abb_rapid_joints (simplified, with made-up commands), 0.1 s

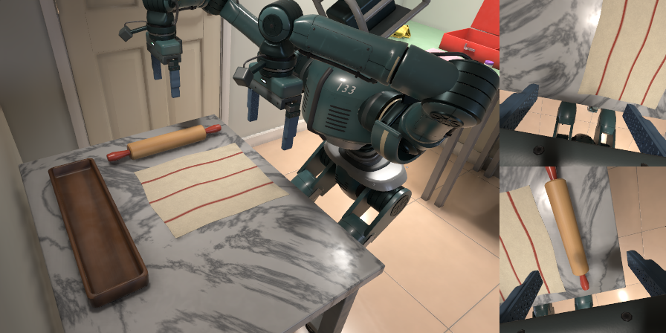R joints 133 40 -115 86 -58 98 -139, 474 -234 183, 0 0 -100, 0 -100 0, 110. L joints 137 32 -105 95 -50 98 -119, 399 124 220, 0 0 -100, 0 -100 0, 110. Torso joints 262. Base. Camera 790 620 595, -46 -65 -60, -84 54 6
T_ROB_R: MoveAbsJ [133.4,39.9,-115.0,85.7,-58.4,97.6,-139.4], v10, fine, tool0;
T_ROB_R: g_MoveTo 110.0;
T_ROB_L: MoveAbsJ [137.0,31.6,-104.9,94.9,-49.9,98.0,-119.0], v10, fine, tool0;
T_ROB_L: g_MoveTo 110.0;
Set_torso [261.9];
Set_base [0.0,0.0,0.0];

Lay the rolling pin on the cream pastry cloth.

T_ROB_R: MoveAbsJ [133.7,40.1,-115.0,86.1,-58.4,97.6,-139.2], v200, fine, tool0;
T_ROB_L: MoveAbsJ [137.2,31.8,-104.8,95.3,-49.9,98.0,-118.8], v200, fine, tool0;
Set_base [32.2,-3.1,0.0];
